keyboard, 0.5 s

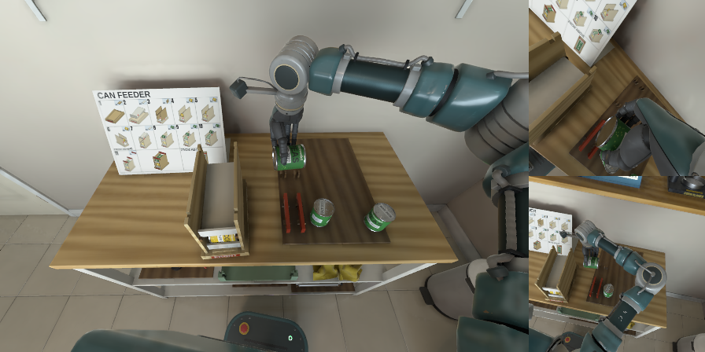R 43 375 365, 10 89 -45, -13 46 88, 57, tips 16 11 125, 21 83 125, 4 83 126, -12 82 122, -27 79 109. Base. Head 9 52. Camera 1444, 0 79 62, 100 0 0

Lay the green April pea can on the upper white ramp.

> a118 r39 s49 k1 e2 x15
